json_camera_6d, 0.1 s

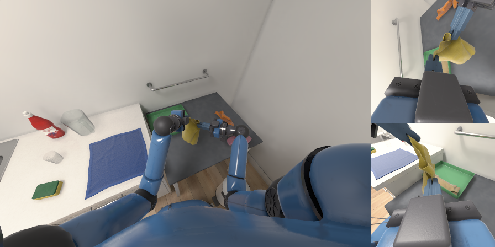R 84 11 725, -89 -15 44, 36 -81 46, 2. L 2 -30 661, 37 -17 91, 2 98 18, 2. Base. Head -10 52. Camera 1611, 0 -61 -79
{"right": {"position": [0.084, 0.011, 0.725], "rotation": [-0.289, -0.570, -0.770, 0.365, -0.809, 0.462], "gripper": 0.002}, "left": {"position": [0.002, -0.030, 0.661], "rotation": [0.930, 0.042, -0.365, 0.025, 0.984, 0.176], "gripper": 0.002}, "base": [0.000, 0.000, 0.000], "head": [-0.176, 0.909]}

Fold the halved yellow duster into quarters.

{"right": {"position": [0.087, 0.016, 0.724], "rotation": [-0.200, -0.635, -0.747, 0.381, -0.752, 0.538], "gripper": 0.004}, "left": {"position": [0.001, -0.035, 0.652], "rotation": [0.933, 0.151, -0.326, -0.103, 0.982, 0.161], "gripper": 0.005}, "base": [0.000, 0.000, 0.000], "head": [-0.176, 0.909]}
